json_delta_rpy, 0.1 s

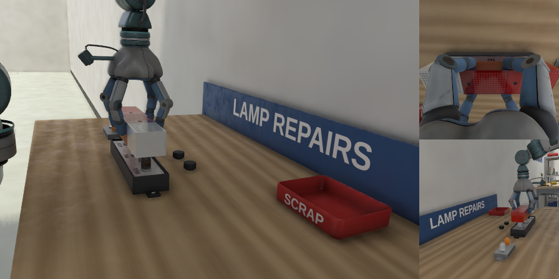R 464 -71 956, 0 0 -100, 67 74 0, 81, tips 0 -50 157, 50 0 157, 0 50 157, -51 0 157. Base. Camera 340 -815 1130, 36 90 -27, 93 -36 5

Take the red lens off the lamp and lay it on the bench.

{"arm": {"position": {"x": 5.6, "y": -0.3, "z": 12.4}, "grip": 0.42}}
